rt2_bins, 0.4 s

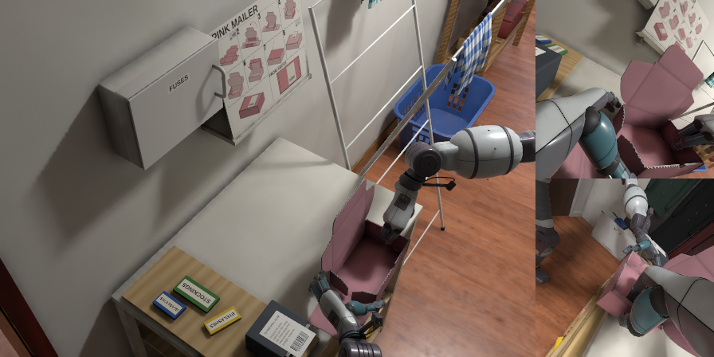R 550 -175 818, 14 1 -99, -7 100 0, 0, tips 21 48 151, 24 71 153, 9 56 79. L 548 40 817, 6 -90 -42, -100 -8 2, 119, tips 21 28 143, 30 -144 144, 6 -145 146. Base. Camera 249 825 2094, 41 -55 -73, -80 -60 0

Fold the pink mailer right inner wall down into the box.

0 128 128 127 128 128 128 255 128 128 128 128 128 128 128 128 128 130 128 129 128 128 128 0 128 128 128 128 128 128 128 128 128 128 128 128
